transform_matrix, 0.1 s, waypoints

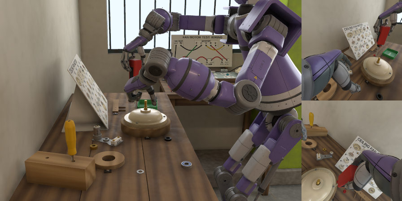R 541 -28 249, -2 4 -100, 98 21 -1, 40, tips 13 12 124, 20 64 125, 5 70 126, -10 43 55. L 517 255 187, -24 -44 -87, -88 48 0, 47, tips 16 -4 124, 15 -89 126, 6 -43 74, -10 -40 66. Base. Camera 574 1307 509, -8 -95 -29, -100 8 1
right matrix: -0.207 0.978 -0.021 0.541 0.977 0.208 0.039 -0.028 0.042 -0.012 -0.999 0.249; gripper: 0.040; thumb: 0.013 0.012 0.124; index: 0.020 0.064 0.125; middle: 0.005 0.070 0.126; ring: -0.010 0.043 0.055
left matrix: -0.419 -0.875 -0.242 0.517 -0.759 0.484 -0.435 0.255 0.498 0.001 -0.867 0.187; gripper: 0.047; thumb: 0.016 -0.004 0.124; index: 0.015 -0.089 0.126; middle: 0.006 -0.043 0.074; ring: -0.010 -0.040 0.066
base: 0.000 0.000 0.000

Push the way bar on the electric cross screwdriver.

right matrix: -0.216 0.976 -0.021 0.541 0.975 0.217 0.039 -0.026 0.042 -0.012 -0.999 0.241; gripper: 0.024; thumb: 0.017 0.056 0.110; index: 0.020 0.039 0.115; middle: 0.006 0.048 0.116
left matrix: -0.425 -0.871 -0.244 0.518 -0.751 0.491 -0.442 0.254 0.505 -0.005 -0.863 0.187; thumb: 0.015 -0.004 0.124; ring: -0.010 -0.041 0.065
